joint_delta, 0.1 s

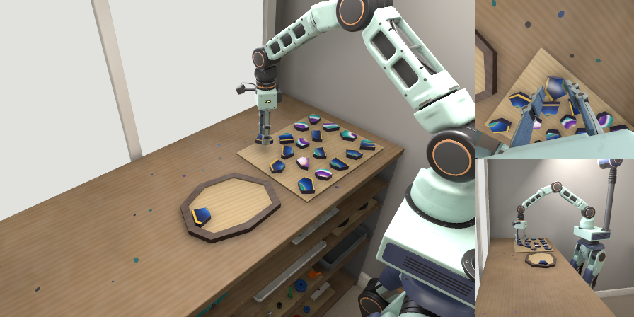R joints 19 51 6 78 -6 52 -55, 602 -162 73, -1 0 -100, 68 -73 0, 51. Torso joints 432. Base. Camera 41 708 754, 49 -63 -61, -79 -61 -1

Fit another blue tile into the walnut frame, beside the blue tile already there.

R424476465535538492687494 B500500500
